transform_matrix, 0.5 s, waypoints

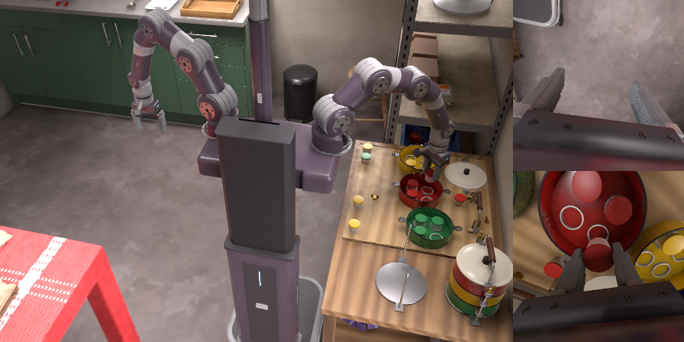R 316 -543 107, 0 -1 -100, 71 71 0, 41. L 173 528 267, 0 0 -100, 0 100 0, 94. Base. Camera -1183 -337 1396, 71 23 -67, 27 -96 -5
right matrix: -0.706 0.708 0.003 0.316 0.708 0.706 -0.006 -0.543 -0.007 -0.002 -1.000 0.107; gripper: 0.041
left matrix: -1.000 0.000 -0.001 0.173 0.000 1.000 -0.001 0.528 0.001 -0.001 -1.000 0.267; gripper: 0.094
base: 0.000 0.000 0.000

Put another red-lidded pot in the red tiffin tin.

right matrix: -0.705 0.709 0.005 0.316 0.709 0.705 -0.003 -0.543 -0.006 0.002 -1.000 0.061; gripper: 0.037
left matrix: -1.000 0.000 -0.002 0.173 0.000 1.000 -0.002 0.528 0.002 -0.002 -1.000 0.266
base: 0.000 0.000 0.001
